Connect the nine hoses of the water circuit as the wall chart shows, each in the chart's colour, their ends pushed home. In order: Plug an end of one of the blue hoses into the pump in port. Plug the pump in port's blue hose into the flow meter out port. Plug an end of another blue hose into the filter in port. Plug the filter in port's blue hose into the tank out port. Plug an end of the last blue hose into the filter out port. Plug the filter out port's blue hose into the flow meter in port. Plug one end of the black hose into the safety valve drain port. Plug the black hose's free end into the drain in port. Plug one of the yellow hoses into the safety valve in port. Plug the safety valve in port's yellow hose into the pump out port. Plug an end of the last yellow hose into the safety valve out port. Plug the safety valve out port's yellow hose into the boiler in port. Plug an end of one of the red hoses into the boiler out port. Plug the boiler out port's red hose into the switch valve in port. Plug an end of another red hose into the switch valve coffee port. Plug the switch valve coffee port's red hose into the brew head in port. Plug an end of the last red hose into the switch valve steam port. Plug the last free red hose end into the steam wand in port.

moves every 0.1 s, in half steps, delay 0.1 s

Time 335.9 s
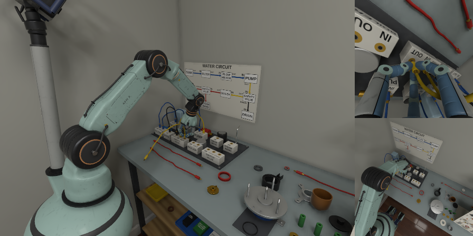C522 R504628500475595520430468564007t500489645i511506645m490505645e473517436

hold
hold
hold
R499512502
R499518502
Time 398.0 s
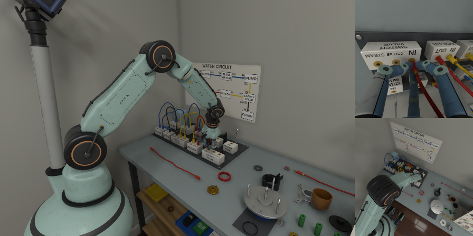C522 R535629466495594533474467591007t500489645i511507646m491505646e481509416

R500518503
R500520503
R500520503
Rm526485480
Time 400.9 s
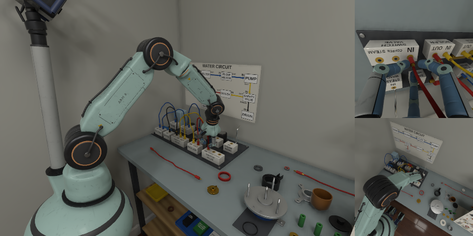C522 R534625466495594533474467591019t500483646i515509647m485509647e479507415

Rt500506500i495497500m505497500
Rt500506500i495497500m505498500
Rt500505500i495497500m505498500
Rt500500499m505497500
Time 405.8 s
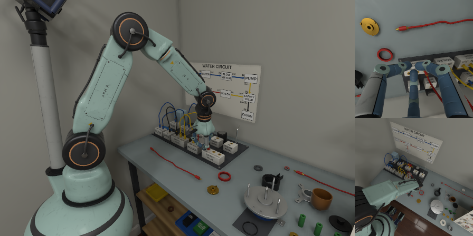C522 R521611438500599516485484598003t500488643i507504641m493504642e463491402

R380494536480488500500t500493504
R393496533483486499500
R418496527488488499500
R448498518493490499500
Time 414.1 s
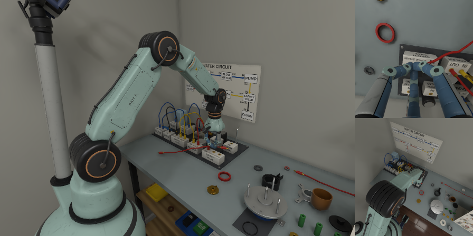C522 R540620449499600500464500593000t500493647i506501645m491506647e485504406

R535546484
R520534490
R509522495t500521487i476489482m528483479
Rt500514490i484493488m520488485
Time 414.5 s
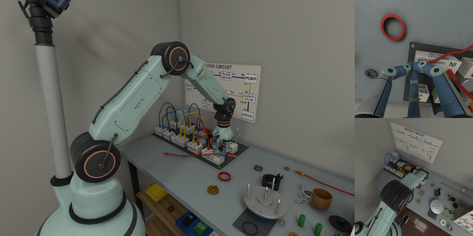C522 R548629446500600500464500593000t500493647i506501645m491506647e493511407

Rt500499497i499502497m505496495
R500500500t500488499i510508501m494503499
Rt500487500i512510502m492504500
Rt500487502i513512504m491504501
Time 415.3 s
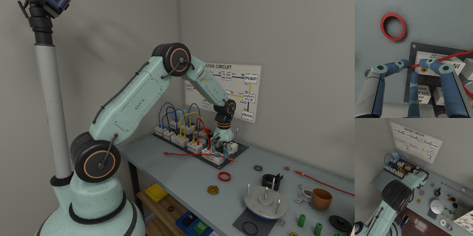C522 R548631446500600500464500593026t500479647i518511647m482510647e493512408

R504458501t500501500
R527446508
R547448514
R537468511
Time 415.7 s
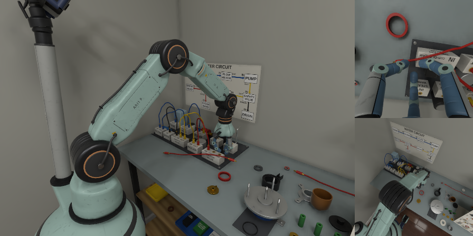C522 R551623447500600500464500593024t500480647i517510647m483510647e492509406

R515490504
hold
hold
hold
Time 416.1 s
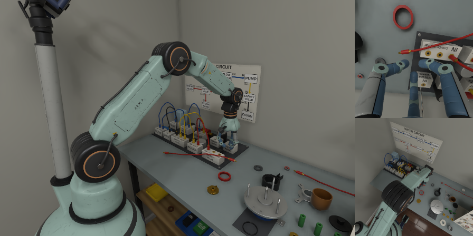C522 R555619448500600500464500593024t500480647i517510647m483510647e493511406

R501502498492498494500
R500506497480498487500
R496512495467498474500
R496516492458496463500
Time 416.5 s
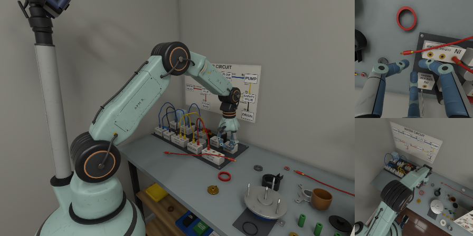C522 R556619447504600493464508593024t500480647i517510647m483510647e492511408

R495518491457490451500
R496520489460486447500
R496520489468480447500
R497522488475476448500
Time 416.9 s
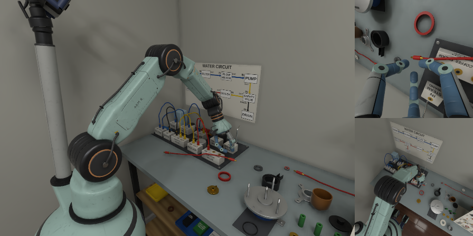C522 R556623444536587466467546583024t500480647i517510647m483510647e486513417

R495522486485470451500
R494522485494466455500
R497524485504466465500
R497524488511466476500
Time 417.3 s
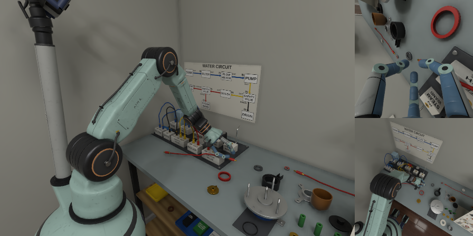C522 R556627441571563468472567569024t500480647i517510647m483510647e482514422

R497526498513474487500
R495528506510482493500
R499522512506492495500
R501514511
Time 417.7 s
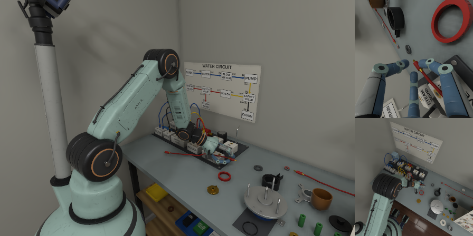C522 R555632440583555487467565568024t500480647i517510647m483510647e484516422

R501508506
hold
hold
hold
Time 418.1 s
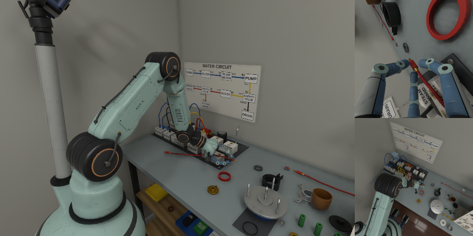C522 R556634442583554489467565569024t500480647i517510647m483510647e485518424

hold
hold
R504504501498500499500
R506508502498502496500
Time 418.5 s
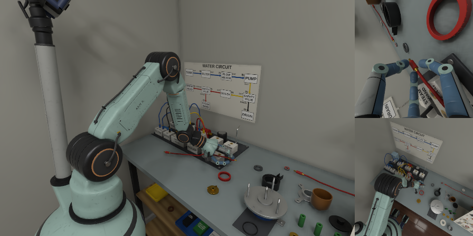C522 R556634442583554489467565569024t500480647i517510647m483510647e485518424

R507508500498504493500
R506508502
R506504502498502496500
hold
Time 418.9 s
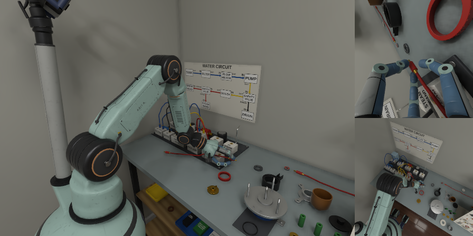C522 R557636442585551486471567568024t500480647i517510647m483510647e486521426

R500500500500500500500
Rt500505500i496497500m505497500
R498500499
Rt500505500i496497500
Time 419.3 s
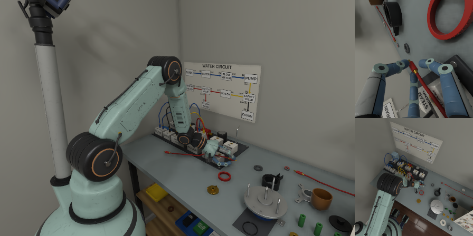C522 R557636442585550486472567568023t500481647i517510647m484510647e486522426

Rt500505500i495498500m505497500
Rt500505500i495498500m505497500
Rt500503500i495498500m503498500
Rt500504498i494496497m507496496
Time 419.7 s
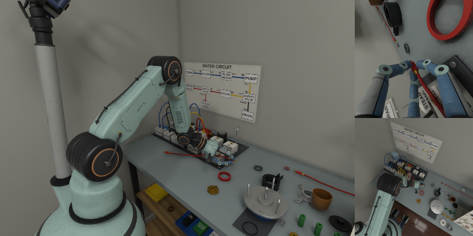C522 R557636442585550486472567568012t500487647i512507647m488507648e486522426

Rt500512493i485491490m517490489
Rt500520488i476486482m525485481
Rt500521487i474486480m526485480
Rt500514492i481490488m519489487
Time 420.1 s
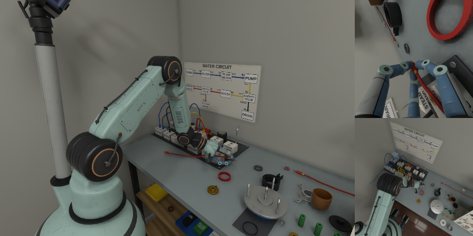C522 R557636442585550486472567568008t500488646i511505646m490506647e486522426

Ri482491489
Rt500513493
Ri482491488
hold
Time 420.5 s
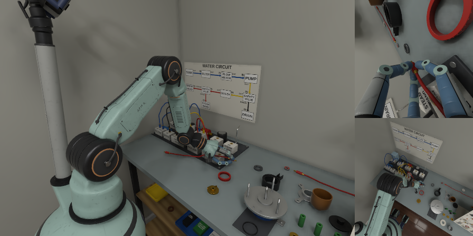C522 R557636442585550486472567568008t500488646i511505646m490506647e486522426

R500498500
R500486497502500501500
R500470493506498505500
R495446486517496513500
R489428481526496522500
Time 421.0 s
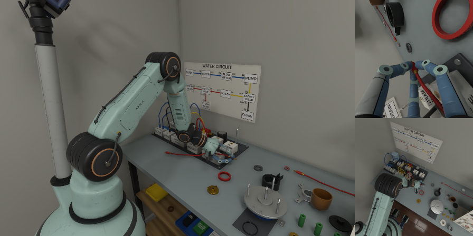C522 R557631441584553489469564570008t500488646i511505646m490506647e485518424

R482428481524498524500t500514492i481491487m519488486
R481436483517500523500
R487456487498506519500t500513493i482492489m518489488
R493470492481510515500t500515491i479490486m520487485
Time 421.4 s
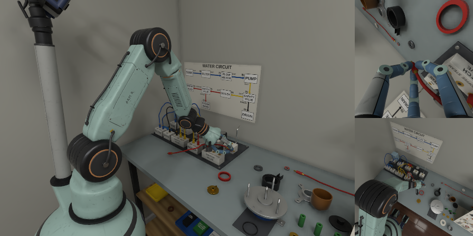C522 R553617438574567498459547579008t500488646i511505646m490506646e478500408

R496482495473512519500t500514492i481491488m519488487
R498486493470514525500t500515491i479490486m521487485
R496488492476514534500t500513493i482492489m518489488
R496488492485514542500
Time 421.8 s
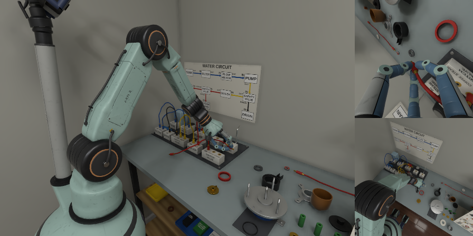C522 R552613436561576478458554573008t500489646i510506646m490506646e475498407

R497486490496512548500t500515491i479490486m521487485
R497488490507508553500t500514493i481491488m519488487
R497488488518502555500t500515491i479490486m521487485
R497488488530498556500t500514492i481491487m519488486
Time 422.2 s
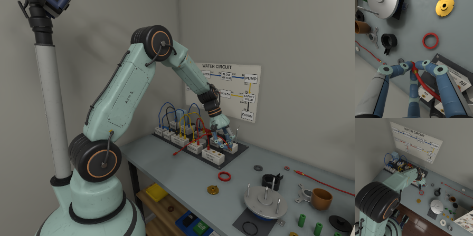C522 R551611434528593476446536576008t500489646i510506646m490506646e479499405

R497488488541496555500t500516491i478490485m522487484
R496490492548494549500t500518490i476488483m524485482
R491502511548494539500t500519489i475488482m525485481
R486518535541494532500
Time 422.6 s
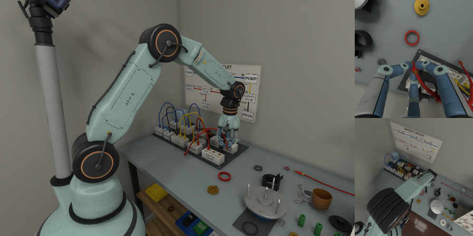C522 R549608433493600506438491578007t500489646i510506646m490506646e486500396

R482534562527498524500t500517490i477489484m523486483
R480544578511500516500t500519489i475488482m525485481
R477542576503500510500t500513493i481491488m519488487
R480534563i482492489m518489488
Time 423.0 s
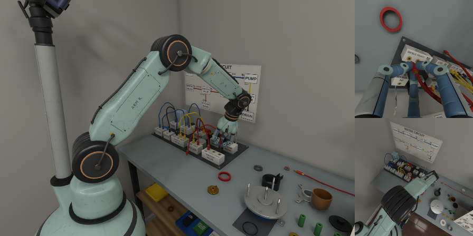C522 R545615448478595522440469573007t500489646i510506646m490506646e493507399

R483528548502500501500t500515492i480490487m521487486
R485524539t500513493i482492489m519489488
R488518529
R491512518m519489487
